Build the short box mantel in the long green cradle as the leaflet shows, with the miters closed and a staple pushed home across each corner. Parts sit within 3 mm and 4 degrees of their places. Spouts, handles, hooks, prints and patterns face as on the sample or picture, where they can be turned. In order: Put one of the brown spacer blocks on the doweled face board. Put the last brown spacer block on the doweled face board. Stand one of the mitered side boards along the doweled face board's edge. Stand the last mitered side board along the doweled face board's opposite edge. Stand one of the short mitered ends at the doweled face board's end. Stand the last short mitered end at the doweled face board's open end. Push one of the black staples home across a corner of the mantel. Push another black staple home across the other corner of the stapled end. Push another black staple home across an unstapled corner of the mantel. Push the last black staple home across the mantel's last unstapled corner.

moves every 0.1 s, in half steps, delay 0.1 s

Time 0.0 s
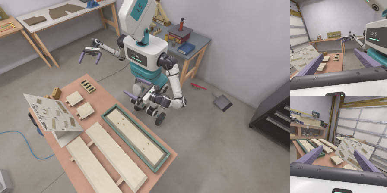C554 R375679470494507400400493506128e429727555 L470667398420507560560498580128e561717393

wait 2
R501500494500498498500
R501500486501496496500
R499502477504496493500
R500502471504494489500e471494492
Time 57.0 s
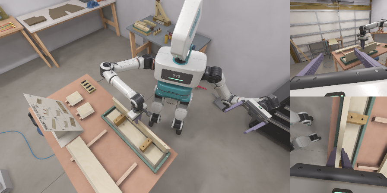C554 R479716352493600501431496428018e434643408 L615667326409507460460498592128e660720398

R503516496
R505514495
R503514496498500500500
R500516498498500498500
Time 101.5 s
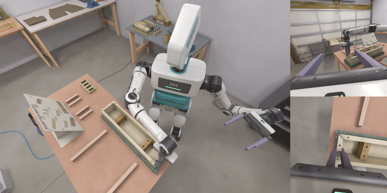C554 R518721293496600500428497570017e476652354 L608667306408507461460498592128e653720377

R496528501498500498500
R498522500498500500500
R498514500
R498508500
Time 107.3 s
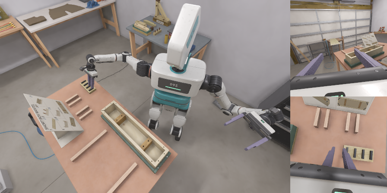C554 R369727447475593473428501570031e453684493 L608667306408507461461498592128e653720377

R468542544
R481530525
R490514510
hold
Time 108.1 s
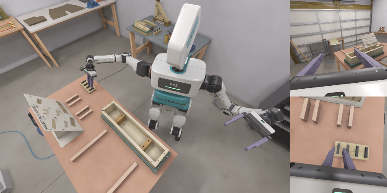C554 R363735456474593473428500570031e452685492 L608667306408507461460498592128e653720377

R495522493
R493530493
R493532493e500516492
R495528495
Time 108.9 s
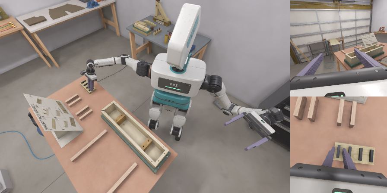C554 R361745453474593473429500570031e451688490 L608667306408507461460498592128e653720377

hold
R502500500500500502469
hold
hold
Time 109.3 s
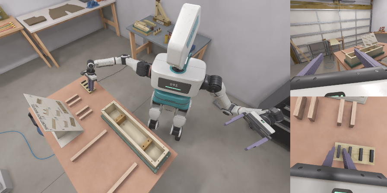C554 R361745453473592473429500570028e452689490 L608667306408507461460498592128e653720377

hold
hold
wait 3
R498494500
R500488500
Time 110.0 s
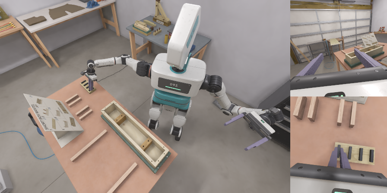C554 R361745453473593473429499570011e452689490 L608667306408507461460498592128e653720377

R503476496500498500500
R506462489500494500500
R512450470500486498500e488488498
R520442453500480498500
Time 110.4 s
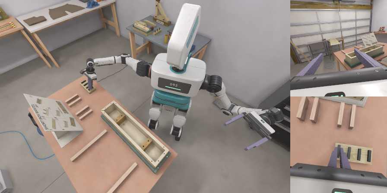C554 R361740452474592473427499568011e451687491 L608667306408507461460499592128e653720377

R528442436500474500500
R536446426500468500500
R542452417498466500500e480490490
R545458413498468500500e477494485
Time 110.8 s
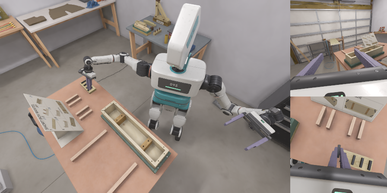C554 R368726437480593468414499550011e447683489 L608667306408507461460499592128e653720377

R549464412500468498500e477492485
R551466412500468498500e473488482
R555470413500468500500e473490480
R557474414498468500500e472490478
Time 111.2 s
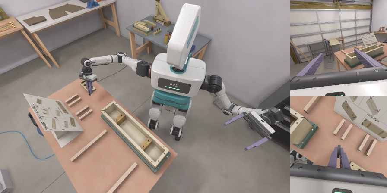C554 R378719420488593465405499531011e442681487 L608667306408507461460499592128e653720377

R560476416498468498500e470486477
R562478417498468498500e469488473
R564480417500468500500e467484471
R566482420500468500500e468484469
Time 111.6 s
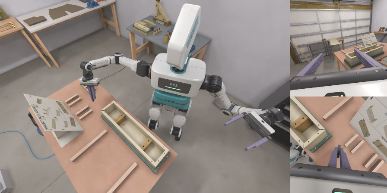C554 R391714401497593463400500507011e436678481 L608667306408507461460498592128e653720377

R567486422500468500500
R569488422498468500500
R573490423498468498500
R573490425498468498500
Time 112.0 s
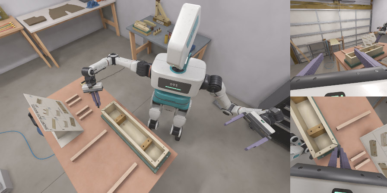C554 R408710381507593464402499479011e426671471 L608667306408507461460499592128e653720377

R575492426500468500500
R574492428500470500500
R576494428498470500500
R576496428498468500500
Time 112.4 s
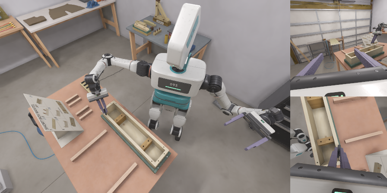C554 R422709367515593467409500459011e420665462 L608667306408507461460498592128e653720377

R576496430498468500500
R576494430498468500500
R576496430500468500500e486460411
R576496430500468500500e492456409
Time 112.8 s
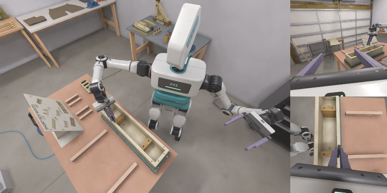C554 R439708351523593471422500438011e414657444 L608667306408507461460498592128e653720377

R576496430498470500500
R577496432498470500500
R577496432498468498500
R576498430498468498500
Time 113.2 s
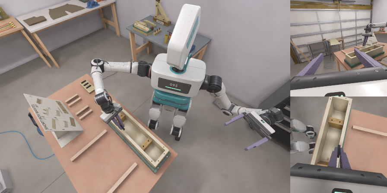C554 R456707336529593478439500421011e414649423 L608667306408507461460498592128e653721377

R576498430500468500500
R576496430500468500500
R575496432498470500500e547486401
R573498431498470500500
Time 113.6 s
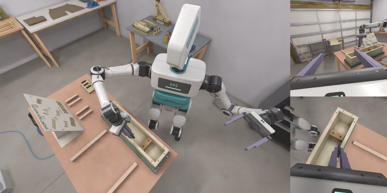C554 R473707320534593486460501408011e421645399 L608667306408507461460499592128e653721377

R571502431498468500500
R571506431498468500500
R566516436498470500500
R558524445498474500500
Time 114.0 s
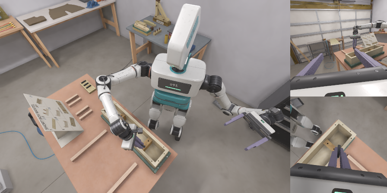C554 R489707305537593495484501401011e435645378 L608667306408507461460498592128e653720377

R541524459498480500500
R524518474498486502500
R509510488
hold
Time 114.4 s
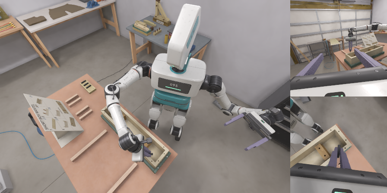C554 R499712295537593501501500400011e448649365 L608667306408507461460498592128e653720377

hold
hold
R507500495
R514500491
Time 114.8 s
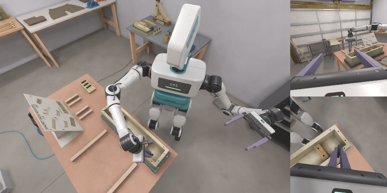C554 R499713295537593500501500400011e448650366 L608667306408507461460498592128e653720377

R524502483
R529504477500498500500
R531504478
R527504479
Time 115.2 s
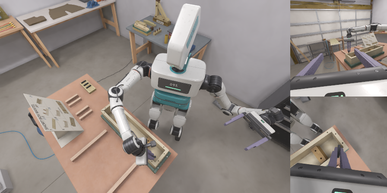C554 R504713292537593501501500400011e453650362 L608667306408507461460498592128e653720377

R518506483
R512508490
R505510497
R502512502
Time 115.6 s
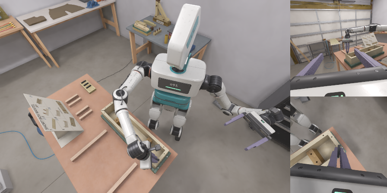C554 R508715288537593501502500400011e459652359 L608667306408507461460498592128e653720377

R499514506502500500500
R498516508
R500524512504498501500
R500530518505496503500
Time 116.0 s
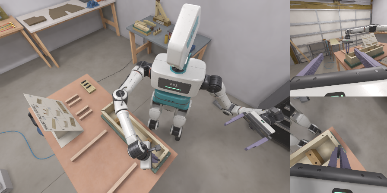C554 R509717289537593500501500400011e458653359 L608667306408507461460498592128e653720377

R500536520507496504500
R501540523509498504500
R501542525
R501546527511496506500e509512494
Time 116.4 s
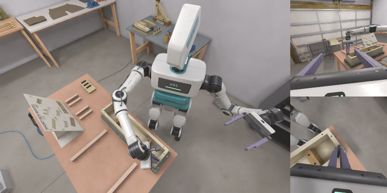C554 R508720289537593500501499400011e457654359 L608667306408507461460498592128e653720377

R501552527e512512492
R500556529
hold
hold
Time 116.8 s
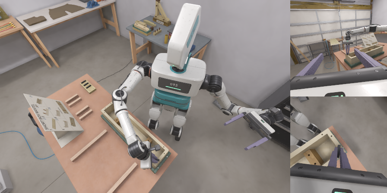C554 R508720289537593499501499400011e457653360 L608667307408507461460499592128e653721377

R501548523
R500540518511496504500
R500530510507498504500
R499518504504498503500
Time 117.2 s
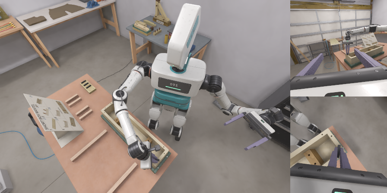C554 R508720289537593500501499400011e458653359 L608667306408507461460499592128e653721377

R500510500502500500500
R499504496500500500516
R501502496
R501502496
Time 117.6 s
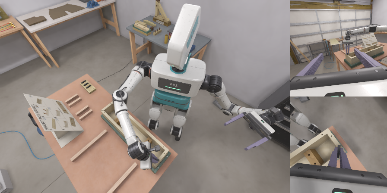C554 R508720289538593500502500400011e458654359 L608667306408507461460499592128e653721377

hold
hold
hold
R500498502
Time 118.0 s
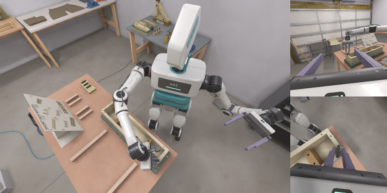C554 R509720288537593500502500400027e459654359 L608667306408507461460499592128e653720377

R495490503500502500500
R490478508500506500500
R477464522500512498500
R460458537500520498500
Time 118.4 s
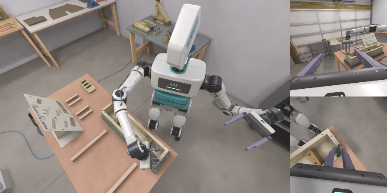C554 R508717289537593500500500400027e457652360 L608667306408507461460498592128e653720377

R443464549500526498500
R432476562501530496500
R427488567501532496500
R425494568501532496505
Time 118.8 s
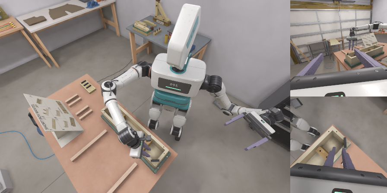C554 R496710299538592492481499402027e439646373 L608667306408507461461498592128e653720377

R425498568501530496500e428494600
R423500568499530496500e438498604
R423500568499532496500e448504606
R422500570501532496500
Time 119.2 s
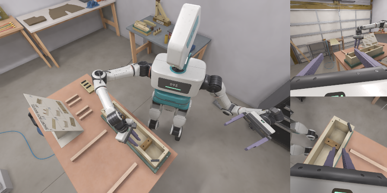C554 R479709314538591481457499410028e422645395 L608667306408507461461498592128e653720377

R421500567500530498500
R421498567500530498500
R423498568500532498500
R423500568498532498500
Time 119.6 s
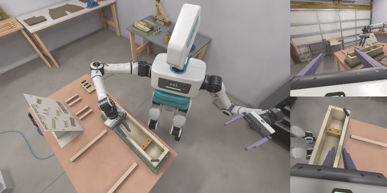C554 R460708331534589470434500425032e414651426 L608667306408507461461498592128e653720377

R421500567498532498500
R418500569500532498500
R421498567500532500500
R421500567498530500500
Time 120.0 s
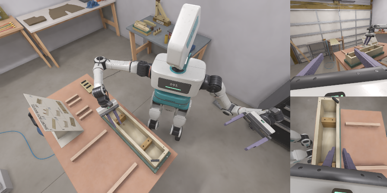C554 R444708345528588462419500441032e414658444 L608667306408507461461498592128e653720377

R421500567498530498500
R418502569498532498500e535546577
R418502569498532500500
R420504569498532500500
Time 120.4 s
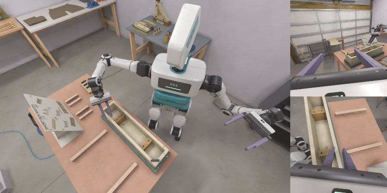C554 R424708362518587454406500465032e423670467 L608667306408507461461499592128e653720377

R418506569498532500500
R418506569498532502500
R418506569498532502500e537526540
R418508569498532500500e534526534
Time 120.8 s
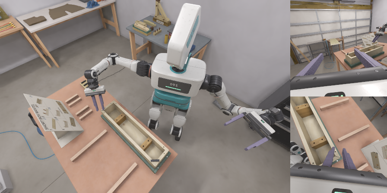C554 R406709377506586449401500489032e432676478 L608667306408507461461498592128e653720377

R418512569498532500500e531524527
R418512569498532502500
R418514569498532502500
R420518569498532502500e525512519
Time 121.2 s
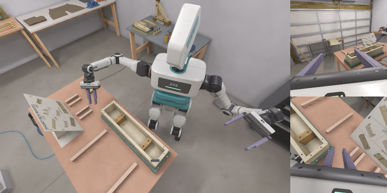C554 R391711391495585447401500510032e437679483 L608667306408507461461499592128e653720377

R420520571498534502500e521514515
R420522571498534502500e516508511
R420526569498532502500e512506509
R420530569497532504500e507508504
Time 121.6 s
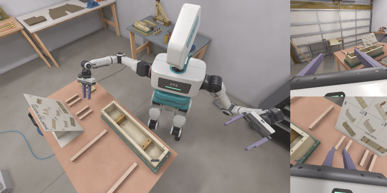C554 R371716409480583448407501537032e443682487 L608667306408507461461498592128e653720377

R420532569497532504500e506508501
R423532568497532504500e502508498
R427532567500532502500e499508496
R434532560500530502500
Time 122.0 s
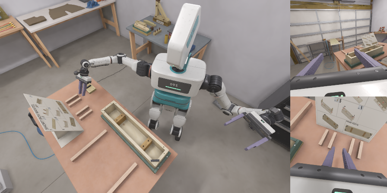C554 R355722422468582452417501556032e443683487 L608667306408507461461499592128e653720377

R450524543499522504500
R468514528500514502500
R485506513
R495502503500502502500
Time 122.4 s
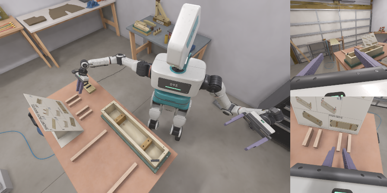C554 R344728432460581457428500569032e442684485 L608667306408507461461498592128e653720377

hold
hold
B499500500
B491500500
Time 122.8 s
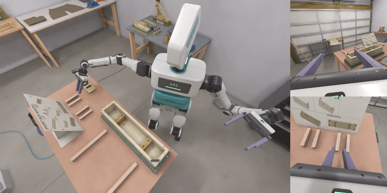C554 R344728433459581458428500570032e442684486 L608667306408507461460498592128e653720377

B476500500
B461500500
B451500500
R502500502 B447500500
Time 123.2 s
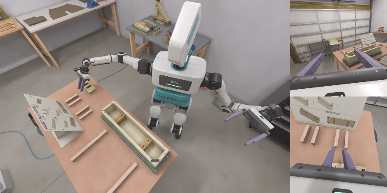C554 R347728441459581458428500570032e445684494 L611667315408507461461498592128e656720386

B451500500
B460500500
B475500500
B491500500
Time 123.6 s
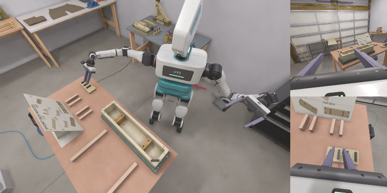C554 R355728464458580457428500570032e453684517 L619667337408507461460499592128e664720409

hold
hold
hold
hold
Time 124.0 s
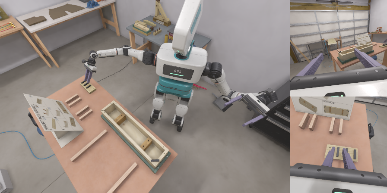C554 R355728464459581458428500570032e453684517 L619667337408507461460498592128e664720408

hold
R500502500
R500508500
R500518500
